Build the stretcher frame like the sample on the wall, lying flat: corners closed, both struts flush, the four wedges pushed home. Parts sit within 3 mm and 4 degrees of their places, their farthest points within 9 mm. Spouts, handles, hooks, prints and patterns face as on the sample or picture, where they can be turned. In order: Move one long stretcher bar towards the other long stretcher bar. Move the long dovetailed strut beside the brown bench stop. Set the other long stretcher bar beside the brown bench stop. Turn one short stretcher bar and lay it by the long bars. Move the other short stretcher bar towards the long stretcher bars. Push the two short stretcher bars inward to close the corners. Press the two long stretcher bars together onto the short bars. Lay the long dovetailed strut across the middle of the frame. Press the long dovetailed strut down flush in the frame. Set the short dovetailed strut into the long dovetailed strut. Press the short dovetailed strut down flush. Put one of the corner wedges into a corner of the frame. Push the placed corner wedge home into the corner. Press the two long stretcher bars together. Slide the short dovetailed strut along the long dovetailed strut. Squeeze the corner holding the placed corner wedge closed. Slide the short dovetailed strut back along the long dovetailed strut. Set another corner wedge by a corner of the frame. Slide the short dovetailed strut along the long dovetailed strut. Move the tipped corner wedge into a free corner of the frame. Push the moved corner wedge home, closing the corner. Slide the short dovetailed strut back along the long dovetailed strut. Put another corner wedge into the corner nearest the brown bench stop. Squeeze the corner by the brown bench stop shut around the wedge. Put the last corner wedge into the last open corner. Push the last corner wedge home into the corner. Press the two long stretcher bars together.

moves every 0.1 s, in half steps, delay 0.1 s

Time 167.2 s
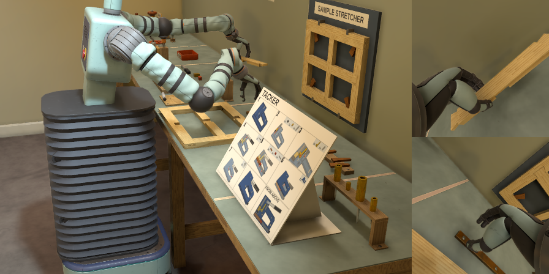C522 R544658739500600501595500532042t513512604i518566605m503567605e494635665 L544640852506600492418500443026t512481604i518442605m504442605e447603840

L496396497
L496398497
L498396498
L498398498
L496404497
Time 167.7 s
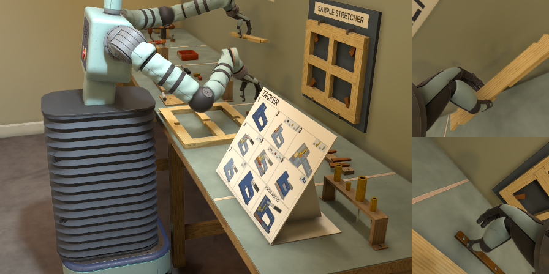C522 R544658739500600501595500532042t513512604i518566605m503567605e494635665 L544612852505600492418500443026t512481604i518442605m504442605e450590840

L497410495
L498430498
L498454498
L496476497
L496490497t505472490
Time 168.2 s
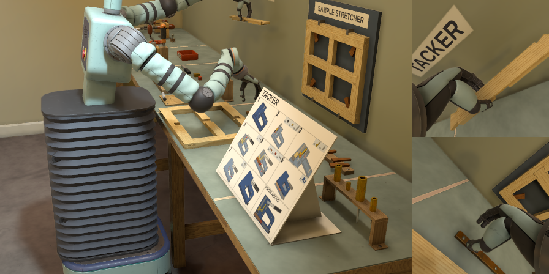C522 R544658739500600501595500532042t513512604i518566605m503567605e494635665 L544594852505600492418500443026t512481604i518442605m504442605e454580837

hold
hold
hold
hold
L496498497
